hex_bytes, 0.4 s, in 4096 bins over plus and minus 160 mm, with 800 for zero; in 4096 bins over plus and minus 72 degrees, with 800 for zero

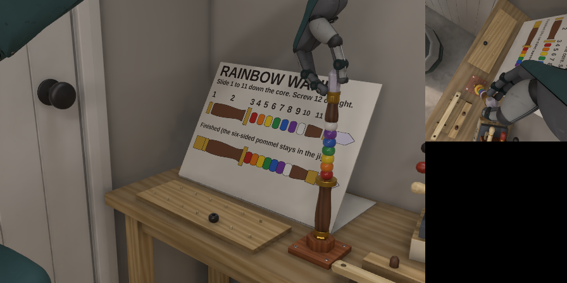R 186 134 718, 33 80 -50, -45 60 66, 21, tips 15 27 124, 24 62 126, 6 65 126. Camera 434, 0 31 95, 100 0 0

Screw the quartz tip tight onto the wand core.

7D77ED8127FFB3EC51EFF800800800800800800800800800
